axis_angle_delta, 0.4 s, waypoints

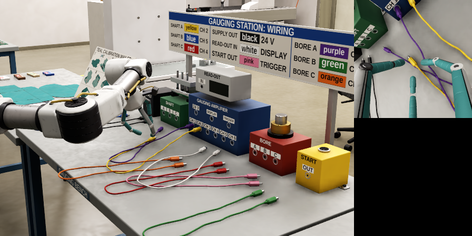R 671 -91 901, 44 36 -82, -63 -53 -57, 43, tips 0 -28 200, 24 14 199, -25 14 199. Base. Camera 98 -1699 1447, 38 88 -28, 92 -39 -1

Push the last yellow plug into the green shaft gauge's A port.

position: 0.7 0.8 -0.3; rotation: 0.02 0.02 -1.00 4.2; gripper: 3.3; thumb: 0.0 0.4 -0.1; index: -0.3 -0.2 -0.1; middle: 0.3 -0.2 -0.1
base: 0.0 0.0 0.0
